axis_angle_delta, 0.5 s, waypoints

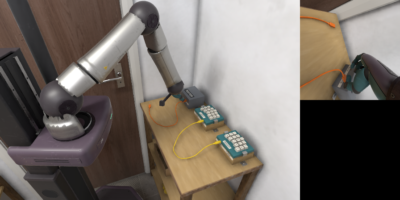R 437 455 868, 51 30 -80, -54 84 -4, 13, tips 18 27 106, 17 67 107, 6 44 74, -10 40 66, -21 39 59. Base. Camera 370 -412 1508, -10 80 -60, 100 7 -7

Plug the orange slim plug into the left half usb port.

position: -8.8 0.3 1.1; rotation: -0.02 0.05 1.00 34.4; gripper: 1.3; thumb: 0.0 0.0 0.1; index: 0.0 0.0 0.1; middle: 0.1 0.0 0.0; ring: 0.0 0.0 0.0; little: 0.0 0.0 0.1
